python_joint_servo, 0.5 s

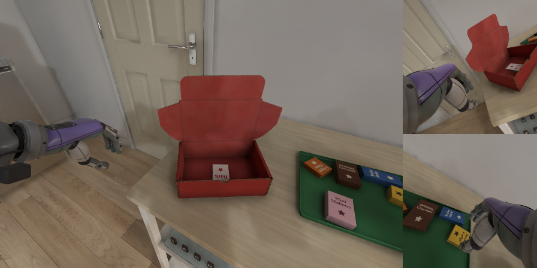R joints 76 75 -36 95 52 -72 49, 553 -487 847, 1 1 -100, 85 -53 0, 62, tips 15 8 125, 21 85 125, 4 85 125, -13 86 122. L joints 34 61 16 137 62 -68 23, 470 260 913, 28 -15 -95, -91 27 -31, 26, tips 15 -26 125, 21 -67 125, 4 -67 125, -12 -68 121. Torso joints 300. Base. Camera 205 12 1196, 80 11 -60, 13 -99 0
right.servo_j([1.327, 1.302, -0.624, 1.665, 0.910, -1.252, 0.856])
right.gripper.move(0.062)
right.move_thumb(0.015, 0.008, 0.125)
right.move_index(0.021, 0.085, 0.125)
right.move_middle(0.004, 0.085, 0.125)
right.move_ring(-0.013, 0.086, 0.122)
left.servo_j([0.590, 1.069, 0.278, 2.391, 1.079, -1.188, 0.398])
left.gripper.move(0.026)
left.move_thumb(0.015, -0.026, 0.125)
left.move_index(0.021, -0.067, 0.125)
left.move_middle(0.004, -0.067, 0.125)
left.move_ring(-0.012, -0.068, 0.121)
torso.move(0.300)
base.move(0.000, 0.000, 0.000)

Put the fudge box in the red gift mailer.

right.servo_j([1.182, 1.355, -0.610, 1.604, 1.062, -0.977, 0.793])
left.move_thumb(0.016, -0.025, 0.124)
